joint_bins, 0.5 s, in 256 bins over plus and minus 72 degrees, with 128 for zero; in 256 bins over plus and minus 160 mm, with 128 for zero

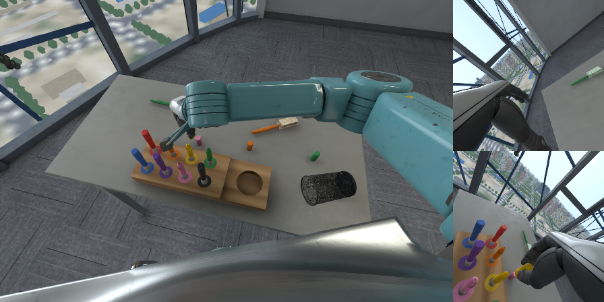R joints 72 17 -84 109 30 -81 70, 459 32 182, 5 2 -100, 93 35 5, 12, tips 15 32 124, 21 57 125, 4 61 125. L joints 44 56 -12 97 60 -76 4, 560 410 308, 14 -3 -99, -98 17 -14, 96, tips 15 12 123, 21 -106 124, 4 -106 125. Torso joints 327. Base. Head -10 60. Camera 127 -12 616, 50 -9 -86, -18 -98 0

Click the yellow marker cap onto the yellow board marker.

127 125 126 127 126 128 129 23 127 126 129 128 128 128 128 129 129 128 128 128 128 128 128 128 255 128 128 128 128 128 128 128 128 128 128 128 128 128 128 128
